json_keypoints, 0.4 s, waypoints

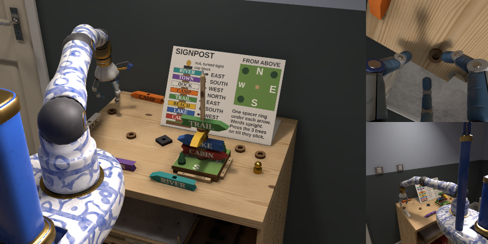R 700 254 832, 17 0 -99, -99 0 -17, 56, tips 0 -37 147, 31 18 146, -31 18 147. Base. Camera -708 -616 1666, 80 32 -51, 37 -93 -2
{"arm": {"points": [679.6, 254.4, 950.7, 737.3, 253.9, 838.9, 662.6, 254.1, 826.0], "thumb": [0.0, -36.6, 146.9], "index": [30.5, 17.8, 146.5], "middle": [-31.1, 18.0, 146.6]}, "base": [0.0, 0.0, 0.000]}

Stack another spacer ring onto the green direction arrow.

{"arm": {"points": [679.6, 253.3, 907.5, 737.4, 253.0, 795.8, 662.9, 253.4, 782.8], "thumb": [0.0, -36.4, 146.9], "index": [30.3, 18.5, 146.6], "middle": [-30.6, 18.0, 147.1]}, "base": [-0.1, 0.1, 0.000]}
